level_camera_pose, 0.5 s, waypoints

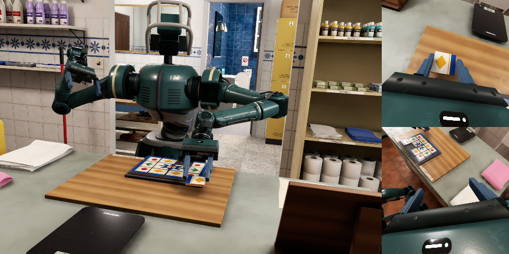R -413 163 1255, 39 62 -68, -69 -29 -66, 110. L 33 349 861, -11 60 -80, -99 2 16, 54. Base. Camera 413, 1 23 97, 100 -5 0
R397541564539562432431471434110 L508587465489560420401502516054 B500500500

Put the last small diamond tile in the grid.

L505585483448561440427505568048
